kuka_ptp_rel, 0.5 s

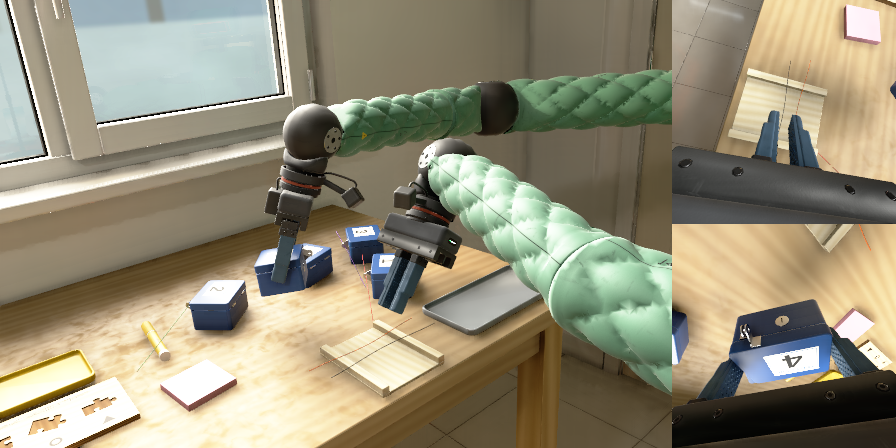R joints 91 -4 -84 61 -103 78 -129, 919 312 111, 28 19 -94, -28 95 11, 90. L joints 78 57 -77 120 -130 111 109, 737 359 80, 35 49 -80, 82 -58 0, 13. Torso joints 495. Camera 590 1049 448, 29 -90 -33, -96 -27 -9

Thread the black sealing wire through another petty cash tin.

R: PTP_REL {A1 0.71, A2 2.29, A3 1.92, A4 -1.77, A5 5.89, A6 11.19, A7 26.65}
R: GRIP(79.5)
L: PTP_REL {A1 -0.17, A2 -0.20, A3 -0.06, A4 -0.14, A5 -0.16, A6 -0.06, A7 0.13}
